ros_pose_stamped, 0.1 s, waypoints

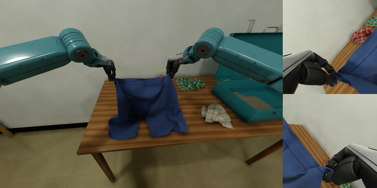R 653 -207 277, 17 4 -98, 96 22 18, 0, tips 16 41 125, 22 55 125, 4 50 127. L 655 97 277, 17 -4 -98, -96 22 -18, 0, tips 16 -46 125, 24 -59 126, 3 -55 127. Base. Head -6 37. Camera 198 -9 514, 79 -8 -60, -10 -99 0
right_pose: {position: {x: 0.6531, y: -0.2074, z: 0.2766}, orientation: {x: 0.621, y: 0.779, z: 0.069, w: 0.056}}
right_gripper: {position: 0.0000}
right_thumb: {thumb_x: 0.0162, thumb_y: 0.0414, thumb_z: 0.1250}
right_index: {index_x: 0.0216, index_y: 0.0553, index_z: 0.1253}
right_middle: {middle_x: 0.0035, middle_y: 0.0497, middle_z: 0.1271}
left_pose: {position: {x: 0.6545, y: 0.0968, z: 0.2770}, orientation: {x: -0.619, y: 0.780, z: -0.070, w: 0.056}}
left_gripper: {position: 0.0000}
left_thumb: {thumb_x: 0.0156, thumb_y: -0.0462, thumb_z: 0.1248}
left_index: {index_x: 0.0241, index_y: -0.0588, index_z: 0.1256}
left_middle: {middle_x: 0.0027, middle_y: -0.0549, middle_z: 0.1268}
base: {forward: 0.0000, left: 0.0000, turn_left: 0.000}
head: {pan: -0.101, tilt: 0.649}

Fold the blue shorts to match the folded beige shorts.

right_pose: {position: {x: 0.6830, y: -0.2076, z: 0.2545}, orientation: {x: 0.611, y: 0.787, z: 0.069, w: 0.055}}
right_gripper: {position: 0.0004}
right_thumb: {thumb_x: 0.0192, thumb_y: 0.0730, thumb_z: 0.1095}
right_index: {index_x: 0.0199, index_y: 0.0380, index_z: 0.1177}
right_middle: {middle_x: 0.0050, middle_y: 0.0369, middle_z: 0.1199}
left_pose: {position: {x: 0.6847, y: 0.0967, z: 0.2573}, orientation: {x: -0.607, y: 0.789, z: -0.070, w: 0.055}}
left_thumb: {thumb_x: 0.0185, thumb_y: -0.0786, thumb_z: 0.1095}
left_index: {index_x: 0.0202, index_y: -0.0392, index_z: 0.1171}
left_middle: {middle_x: 0.0044, middle_y: -0.0420, middle_z: 0.1199}
base: {forward: 0.0006, left: 0.0000, turn_left: 0.000}
head: {pan: -0.089, tilt: 0.632}
